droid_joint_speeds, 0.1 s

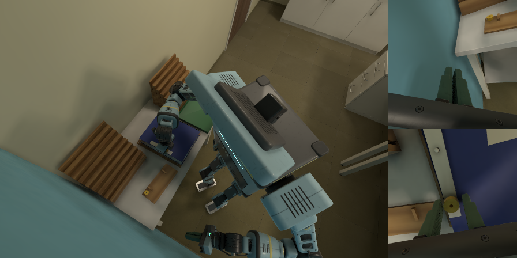R joints 28 51 -40 131 50 -101 111, 296 -260 82, 0 0 -100, -82 -57 0, 33. L joints -9 39 -13 131 30 -31 139, 371 194 119, 75 -51 -43, -66 -48 -57, 4. Torso joints 498. Base. Camera 400 170 1126, -26 -41 -87, -90 44 6

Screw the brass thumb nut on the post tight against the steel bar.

[0.29, 0.18, -0.35, -0.02, 0.16, 0.23, -1.90, 0.70, 0.00, 0.00, 0.00, 0.00, 0.00, 0.00, 0.00, 0.94, 0.000, 0.000, 0.000, 0.00]
